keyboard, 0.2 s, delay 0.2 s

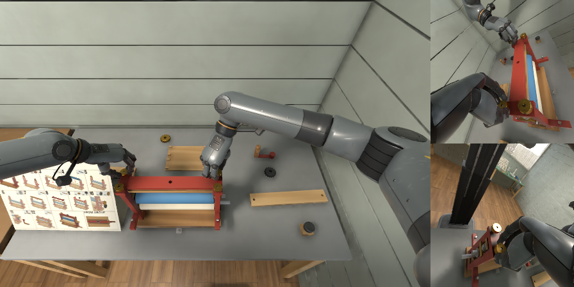R 7 566 351, 0 100 0, -61 0 -79, 16, tips 16 30 123, 25 64 124, 6 62 123, -13 41 57. L -294 562 344, 0 100 1, -84 0 -54, 15, tips 18 -34 122, 25 -65 124, 6 -67 124, -13 -42 56. Base. Head 0 51. Camera 850, 0 77 64, 100 0 0

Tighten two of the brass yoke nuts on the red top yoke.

R> f1 e21 x15 L> a1 w1 e20 x15 thumb 0 -1 -1
